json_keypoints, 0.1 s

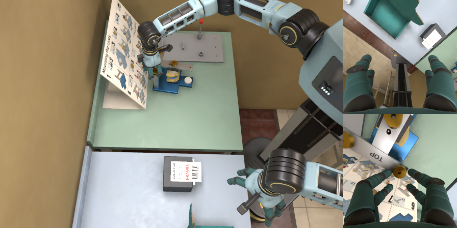R 388 -592 143, 0 0 -100, 26 97 0, 32, tips 18 -24 131, 19 24 131, -19 23 131, -19 -23 131. L 519 32 386, 0 0 -100, 0 -100 0, 112, tips 19 66 131, 19 -66 131, -19 -66 131, -19 66 131. Camera 799 17 1139, -31 -35 -88, -78 63 2
{"right": {"points": [388.0, -591.7, 263.4, 381.2, -616.8, 143.4, 394.7, -566.4, 143.4], "thumb": [18.3, -24.1, 130.9], "index": [18.6, 24.2, 131.4], "middle": [-18.6, 22.6, 130.7], "ring": [-18.6, -23.0, 130.7]}, "left": {"points": [519.6, 31.9, 505.5, 519.4, -33.7, 385.4, 519.4, 98.0, 385.7], "thumb": [18.6, 66.1, 131.0], "index": [18.6, -66.1, 131.0], "middle": [-18.6, -66.1, 131.0], "ring": [-18.6, 66.1, 131.0]}}

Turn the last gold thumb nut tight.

{"right": {"points": [387.8, -580.2, 264.2, 396.8, -604.3, 144.2, 378.2, -555.9, 144.3], "thumb": [18.2, -24.7, 130.9], "index": [18.6, 23.9, 131.3], "middle": [-18.6, 23.0, 130.8], "ring": [-18.6, -23.0, 130.8]}, "left": {"points": [519.5, 32.1, 505.6, 519.3, -33.5, 385.5, 519.2, 98.2, 385.7]}}
